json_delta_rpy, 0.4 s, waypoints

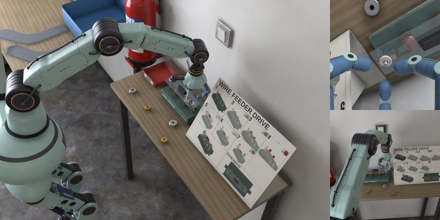R 604 -172 132, -1 0 -100, 83 56 -1, 32, tips 0 -29 134, 19 11 131, -18 11 131. Base. Camera -75 -1178 1361, 32 60 -73, 88 -47 1

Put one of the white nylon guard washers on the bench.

{"arm": {"position": {"x": 2.7, "y": 0.3, "z": -35.4}, "rotation": {"roll": 0.0, "pitch": -0.3, "yaw": 0.0}, "thumb": {"thumb_x": 0.0, "thumb_y": 5.1, "thumb_z": -1.6}, "index": {"index_x": 2.0, "index_y": 1.0, "index_z": 1.0}, "middle": {"middle_x": -3.5, "middle_y": 1.1, "middle_z": 1.1}}}
